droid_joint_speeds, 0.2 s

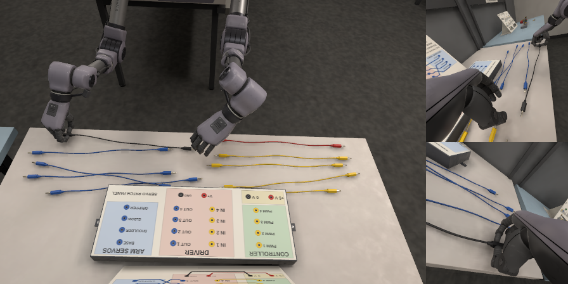R joints 28 13 86 2 -78 15, 619 -389 9, 0 -1 -100, 95 -30 0, 0, tips 14 35 107, 22 55 109, 5 44 70, -11 40 62, -27 38 56. L joints 61 -5 50 34 -90 -32, 692 90 107, -20 -21 -96, -67 74 -3, 31, tips 15 -24 124, 23 -70 126, 5 -70 125, -13 -70 122, -33 -71 109. Torso joints 354. Base. Camera 1261 97 839, -61 3 -79, -1 100 4

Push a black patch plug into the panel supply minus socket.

[0.26, 0.00, 0.15, 0.09, -0.36, -0.09, 1.00, 0.000, 0.000, 0.000, 0.000, 0.000, 0.000, 0.000, 0.000, -0.014, 0.000, 0.001, -0.009, 0.000, 0.000, -0.008, 0.01, 0.00, -0.01, 0.00, 0.00, 0.00, 0.68, 0.000, 0.000, 0.000, 0.000, 0.000, 0.000, 0.000, 0.000, 0.000, 0.000, 0.000, 0.000, 0.000, 0.000, 0.000, 0.000, 0.000, 0.000, 0.00]
